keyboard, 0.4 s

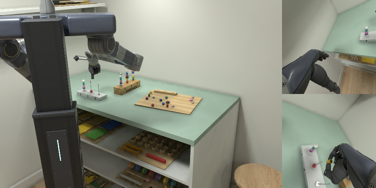R -334 556 1751, 0 100 2, -15 -2 99, 2, tips 18 34 106, 19 58 108, 7 45 64, -10 43 57, -22 41 52. L -642 465 1595, 0 100 0, 17 0 -99, 96, tips 15 12 123, 21 -106 124, 4 -106 125, -13 -107 122, -28 -104 102. Base. Camera 683, -1 36 93, 100 2 0

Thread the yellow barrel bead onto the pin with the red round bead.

R> a2 x2
